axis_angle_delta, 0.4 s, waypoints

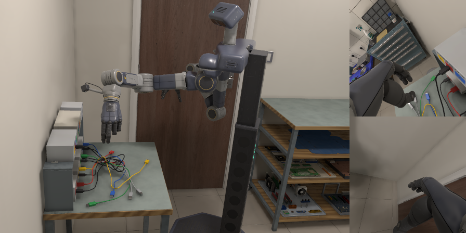R 390 -279 134, 0 0 -100, 100 0 0, 96, tips 15 -12 123, 21 106 124, 4 106 125, -13 107 122, -28 104 102. L 363 642 249, 3 1 -100, 46 -89 0, 23, tips 15 -28 124, 23 -66 126, 6 -66 126, -10 -40 65, -22 -40 59. Base. Camera -224 1760 834, 26 -90 -36, -95 -30 8

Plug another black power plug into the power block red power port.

right position: 0.0 0.0 0.0
left position: 1.1 0.6 0.0; rotation: 0.14 -0.15 0.98 1.8; gripper: 2.4; thumb: 0.0 0.0 0.0; index: 0.0 0.0 0.0; middle: 0.0 0.0 0.0; ring: 0.0 0.0 0.0; little: 0.0 0.0 0.0
base: 0.0 0.0 0.0
